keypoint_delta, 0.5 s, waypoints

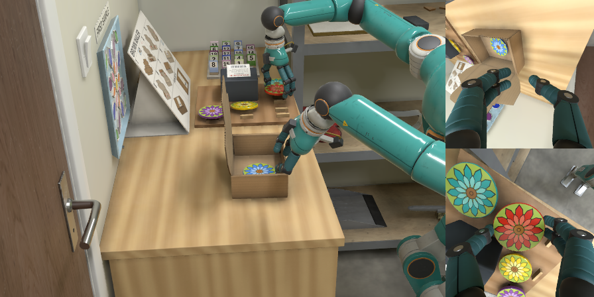R 146 746 1740, 8 100 6, 58 1 -82, 78, tips 0 -50 146, 12 45 147, -12 45 147. L 102 643 1116, -37 79 49, -20 45 -87, 29, tips 0 24 145, 12 -22 147, -12 -22 146. Base. Camera 801, -2 48 88, 100 4 0

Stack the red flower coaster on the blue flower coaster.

R499475493509501489491501512t500517499i500485499m500487499 L500500500501498504499502496t500500500i500500500m500500500 B500500500
